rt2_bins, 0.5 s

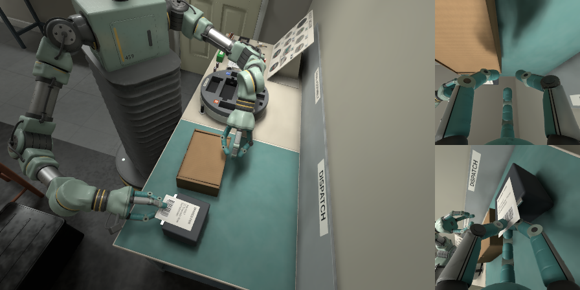R 629 -232 75, 57 76 -30, -27 -17 -95, 0, tips 0 -8 147, 6 3 146, -6 4 147. L 639 45 138, 40 -47 -78, 44 85 -28, 34, tips 0 25 147, 22 -13 147, -22 -12 147. Base. Camera 863 -299 710, -40 45 -80, 63 76 11

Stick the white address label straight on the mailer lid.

0 125 128 151 128 128 129 255 128 128 128 128 128 128 128 128 128 128 128 128 128 128 128 193 128 128 128 128 128 128 128 128 128 128 128 128
